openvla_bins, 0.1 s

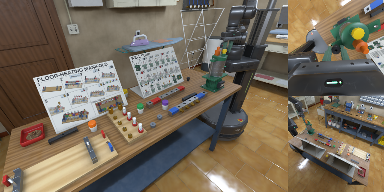R 570 -313 948, 5 85 52, -98 14 -14, 28. Base. Camera 1297, -4 -85 -52

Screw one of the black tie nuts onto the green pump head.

128 128 128 130 164 151 0 128 128 128
